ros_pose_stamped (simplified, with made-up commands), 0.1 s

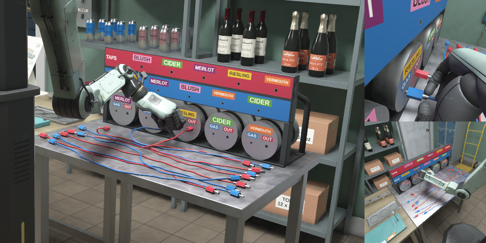R 657 -8 49, 45 -10 -89, -1 -99 10, 3, tips 22 41 129, 24 73 130, 8 52 90, -13 49 80. Base. Camera -859 -987 558, 82 51 -25, 54 -84 7
pose: {position: {x: 0.6571, y: -0.0080, z: 0.0493}, orientation: {x: 0.971, y: 0.005, z: 0.233, w: 0.051}}
gripper: {position: 0.0030}
thumb: {thumb_x: 0.0219, thumb_y: 0.0405, thumb_z: 0.1289}
index: {index_x: 0.0238, index_y: 0.0730, index_z: 0.1305}
middle: {middle_x: 0.0082, middle_y: 0.0522, middle_z: 0.0898}
ring: {ring_x: -0.0133, ring_y: 0.0486, ring_z: 0.0797}
base: {forward: 0.0000, left: 0.0000, turn_left: 0.000}

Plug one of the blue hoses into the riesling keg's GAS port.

pose: {position: {x: 0.6594, y: -0.0075, z: 0.0522}, orientation: {x: 0.971, y: 0.011, z: 0.234, w: 0.050}}
gripper: {position: 0.0126}
thumb: {thumb_x: 0.0219, thumb_y: 0.0347, thumb_z: 0.1289}
index: {index_x: 0.0228, index_y: 0.0810, index_z: 0.1305}
middle: {middle_x: 0.0083, middle_y: 0.0522, middle_z: 0.0901}
ring: {ring_x: -0.0133, ring_y: 0.0486, ring_z: 0.0791}
base: {forward: 0.0010, left: 0.0000, turn_left: 0.000}
